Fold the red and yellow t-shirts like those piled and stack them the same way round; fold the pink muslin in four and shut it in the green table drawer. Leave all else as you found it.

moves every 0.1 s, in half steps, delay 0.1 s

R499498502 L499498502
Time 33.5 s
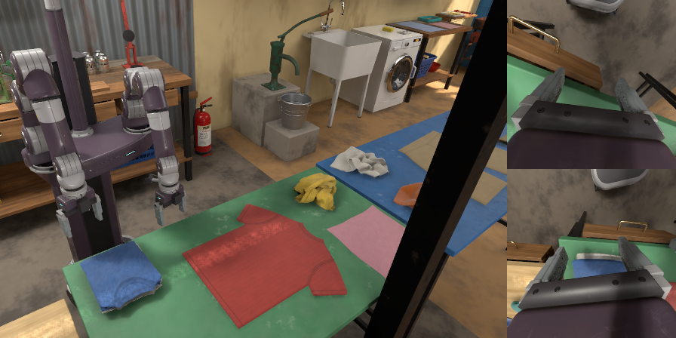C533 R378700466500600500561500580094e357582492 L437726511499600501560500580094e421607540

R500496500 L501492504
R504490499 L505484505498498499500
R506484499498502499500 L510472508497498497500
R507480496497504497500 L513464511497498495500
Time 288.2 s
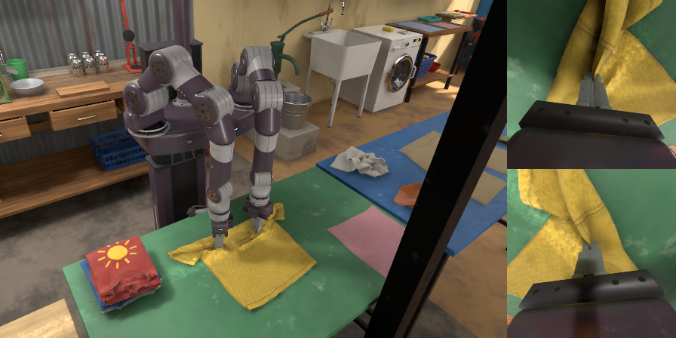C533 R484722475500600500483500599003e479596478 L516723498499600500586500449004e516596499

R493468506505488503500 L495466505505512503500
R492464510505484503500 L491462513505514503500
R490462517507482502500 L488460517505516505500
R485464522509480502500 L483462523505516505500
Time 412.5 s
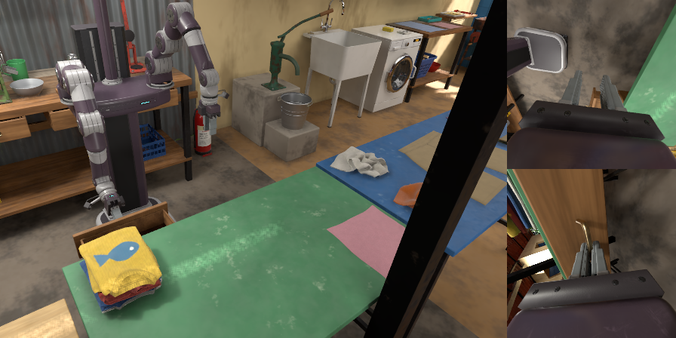C533 R384748520553542426474591533009e357656559 L464678594500600501559500419036e432569630

R495498515
R495498514
R495498514
R495498515
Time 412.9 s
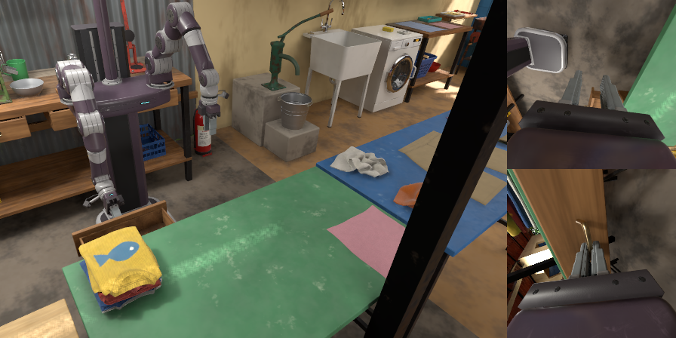C533 R383748522553542426474591533009e356656559 L464678594500600501559500419036e432569630

R495498515
R495498515
R495498514502498500500
R495498514
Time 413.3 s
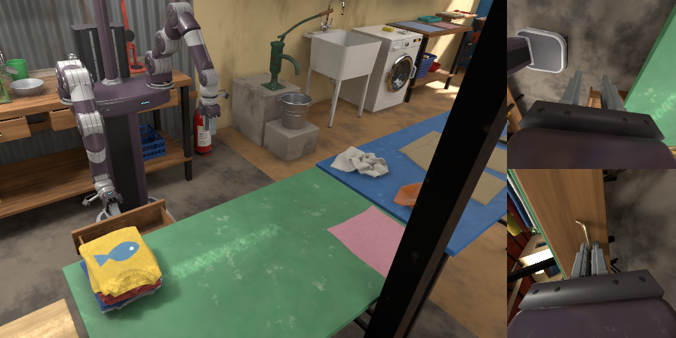C533 R381748524553542426475591533009e356656560 L463678594500600501559500419036e432569630

R495498514
R494498516
R494498516
R495498514
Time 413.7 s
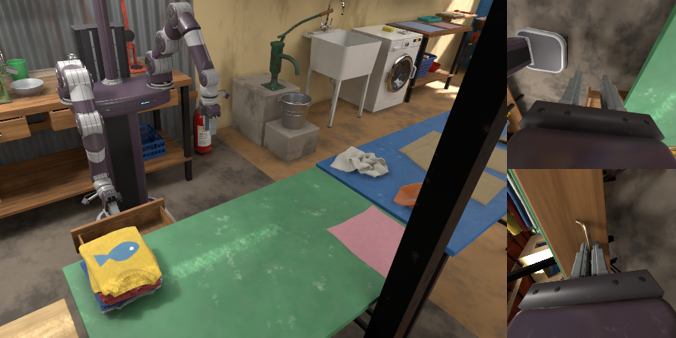C533 R380748526553542427474591534009e355657560 L464678594500600501559500419036e432569630

R495498514
R495498514
R495498514
R495498515
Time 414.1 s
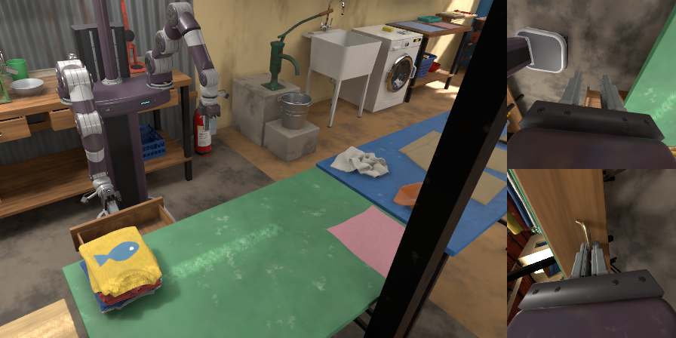C533 R378748528553542427474591534009e355657560 L464678594500600501559500419036e432569630

R494498516
R495498515
R495498514500498500500
R495498514
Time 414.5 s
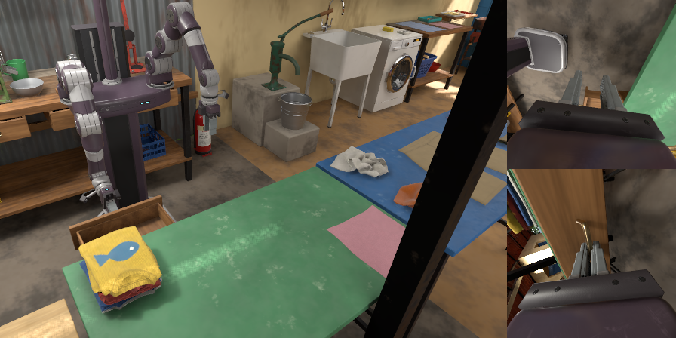C533 R377748530553542427474591534009e354657560 L464678594500600501559500419036e432569630

R495498515
R494498516
R494498516
R495498514
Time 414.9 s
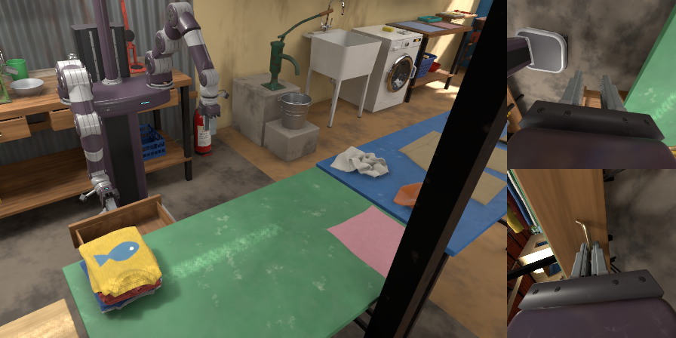C533 R375748532553542427474591534009e353658561 L464678594500600501559500419036e432569630

R495498514
R495498514
R495498514
R495498515
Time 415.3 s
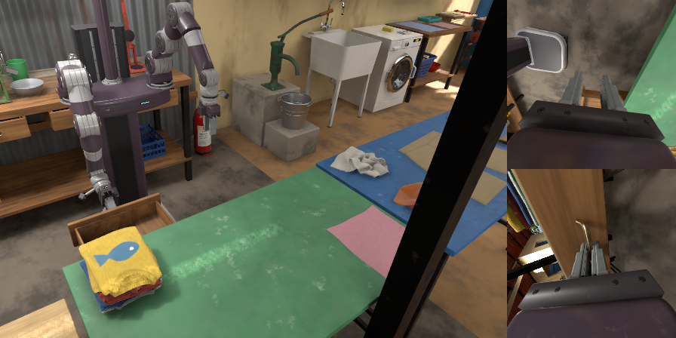C533 R374748534553542427474591534009e352658561 L464678594500600501559500419036e432569630

R494498516
R493498514500498500500
R495498514
R495498514
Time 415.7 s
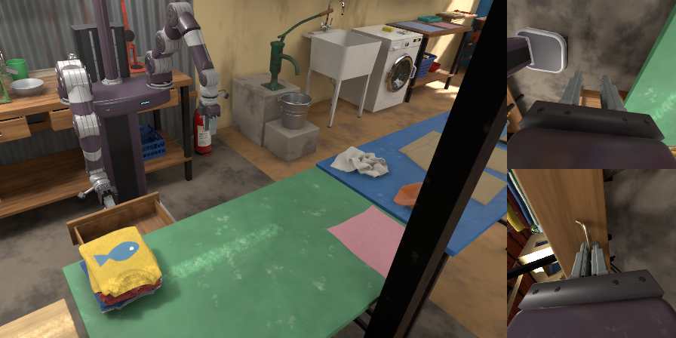C533 R372748536554542427474591534009e351659561 L464678594500600501559500419036e432569630

R494498516
R494498516
R495498514
R495498514
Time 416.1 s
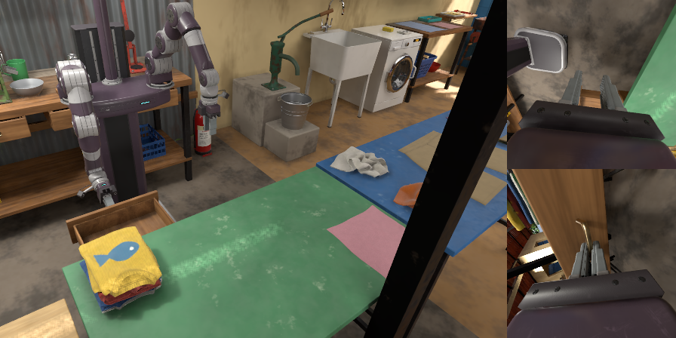C533 R371748539554542427474591534009e350660561 L464678594500600501559500419036e432569630

R493498514
R494498516
R493498514
R495498514
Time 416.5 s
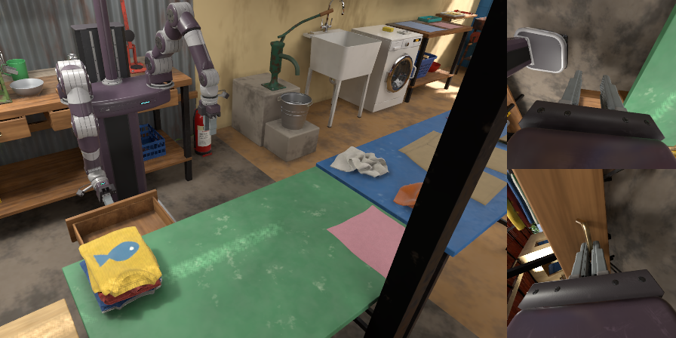C533 R369748540554542427474591534009e349660562 L464678594500600501559500419036e432569630

R495498512
hold
R499498506
hold
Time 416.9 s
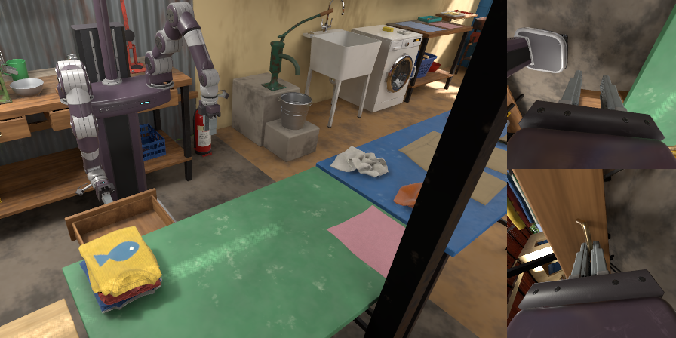C533 R368748542554542427474591534009e349661562 L464678594500600500559500419036e432569630

hold
R500498502500500500500
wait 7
R500498502500500500523
hold
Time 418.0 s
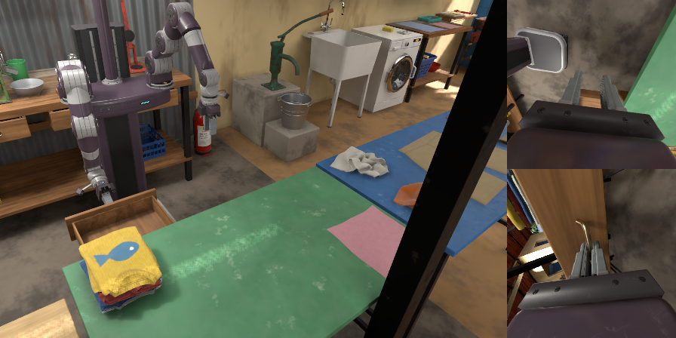C533 R368748542554543427474590534009e349661562 L464678594500600500559500419036e432569630

hold
hold
hold
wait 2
R497498505
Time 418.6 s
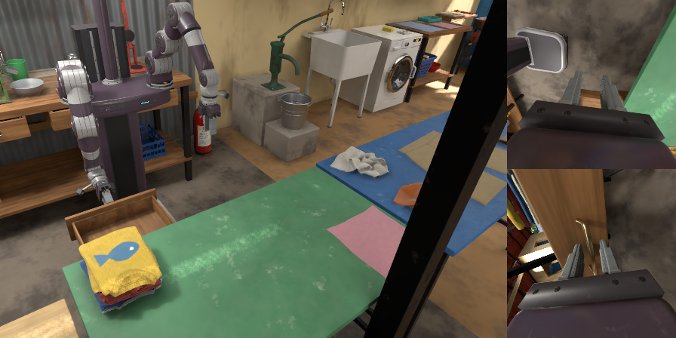C533 R368748542554543427474590534032e349661562 L464678594500600500559500419036e432569630

R496498509500498498500
R495498512
R493496512
R491494513
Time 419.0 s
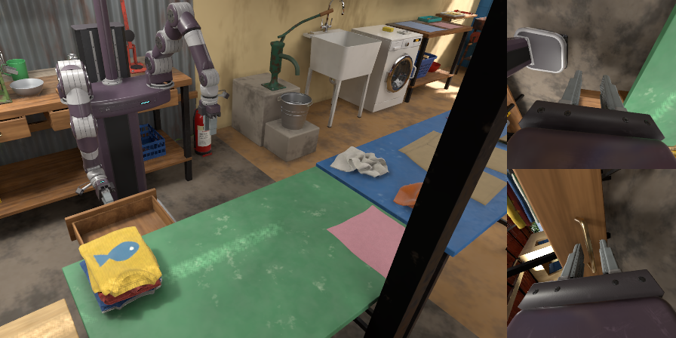C533 R367748544555542428475591534032e348661562 L464678594500600500559500419036e432569630

R491494513
R491490513
R491488514500502500500
R493486514507502504500
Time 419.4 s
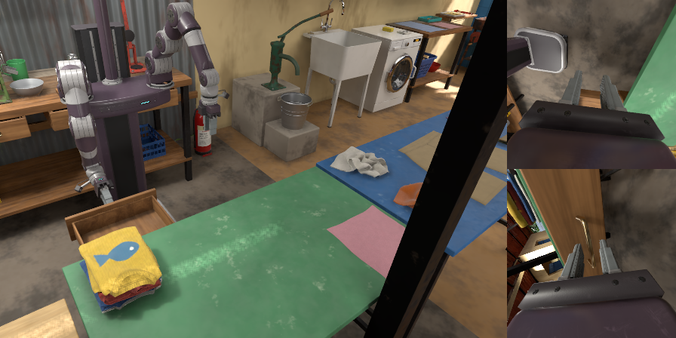C533 R365747546554542427475591534032e347661562 L464678594500600500559500419036e432569630

R497482513513500509500
R499474513516500515500
R499466513518502516500
R499460513521502518500
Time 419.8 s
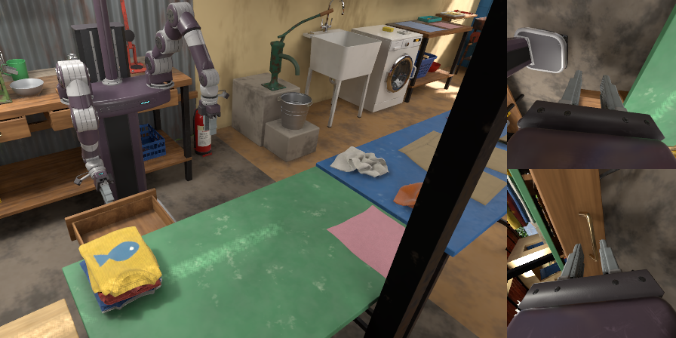C533 R365742549550554432467584543032e351653561 L464678594500600501559500419036e432569630

R500456510521502518500
R503454505525500519500
R505454503529500520500
R510450498531500519500
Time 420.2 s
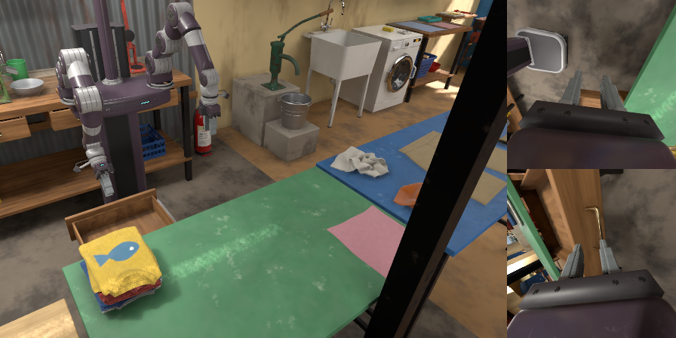C533 R365732551540572443456570557032e358633560 L464678594500600501559500419036e432569630

R515444494532500521500
R517440492532500521500
R519436491534500521500
R522430489531500519500
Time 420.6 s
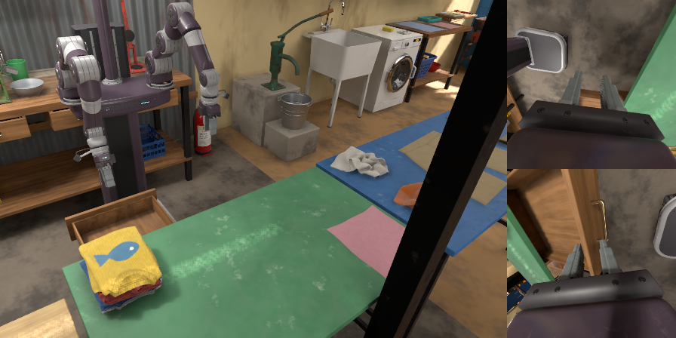C533 R368721550527588462447547571032e360605561 L464678594500600501559500419036e432569630

R525426486527500518500
R527424483527500518500
R530424480527498516500
R534426479525498517500
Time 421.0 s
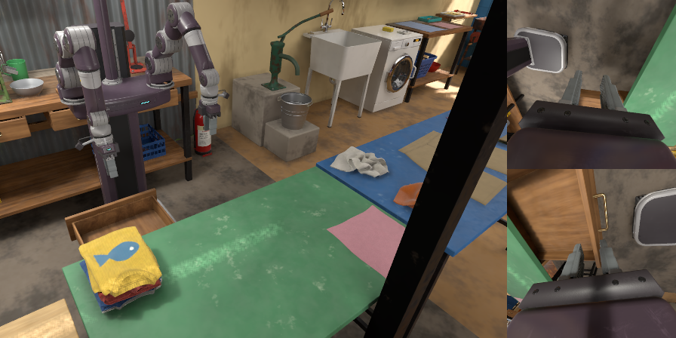C533 R373705547514597481442524578032e357583568 L464678594500600500559500419036e432569630

R535430481522500515500
R543434490517500510500
R550438494510500508500
R558442502508500506500
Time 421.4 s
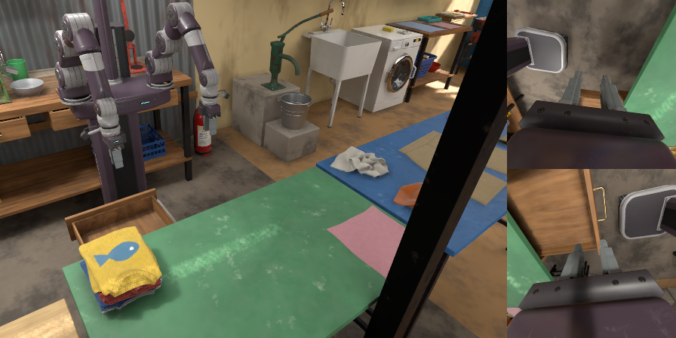C533 R382690544505600495440507580032e356574573 L464678594500600500559500419036e432569630

R562448512507500504500
R564460518505500503500
R563472522505500503500
R562480528
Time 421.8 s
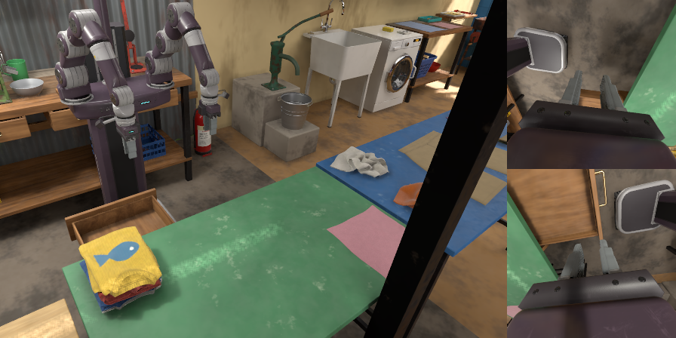C533 R395680547500600499440501580032e360571578 L464678594500600500559500419036e432569630

R562486534
R558490537
R552490537
R545494534
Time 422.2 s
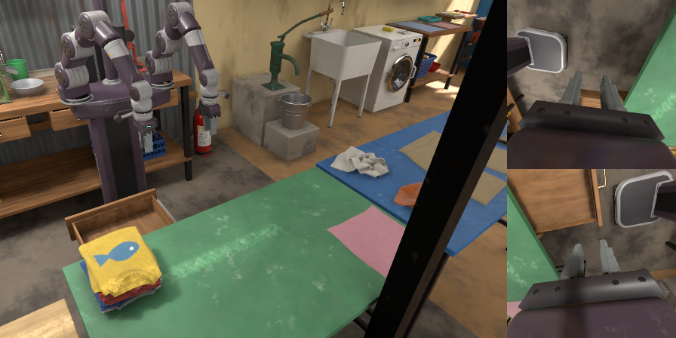C533 R409678554500600500440500580032e367573582 L464678594500600500559500419036e432569630

R536498530
R528498524
R519498518
R509498510
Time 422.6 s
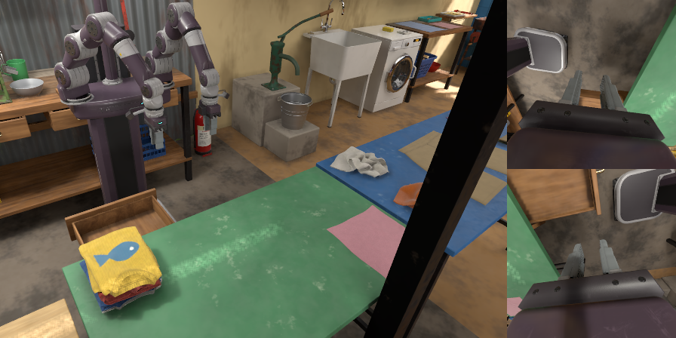C533 R416677560500600500440500580032e371575586 L464678594500600500559500419036e432569630

hold
hold
hold
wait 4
B502501500
